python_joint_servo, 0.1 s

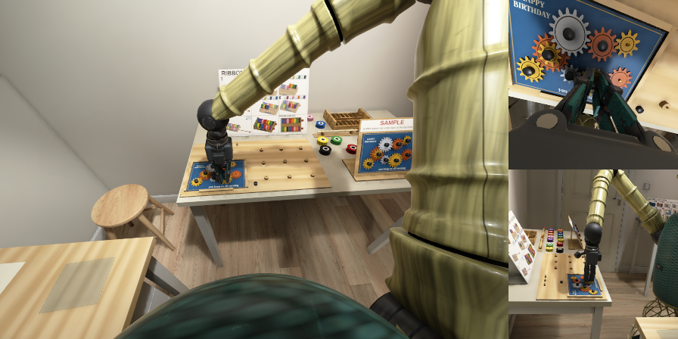R joints 137 16 45 119 -53 -52 76, 589 10 836, -1 -1 -100, -10 -100 1, 11. Torso joints 449. Camera 130 -16 1300, 70 -13 -70, -19 -98 0
arm.servo_j([2.395, 0.287, 0.792, 2.069, -0.933, -0.904, 1.325])
arm.gripper.move(0.011)
torso.move(0.449)

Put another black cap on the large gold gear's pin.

arm.servo_j([2.394, 0.288, 0.791, 2.071, -0.935, -0.900, 1.326])
arm.gripper.move(0.023)
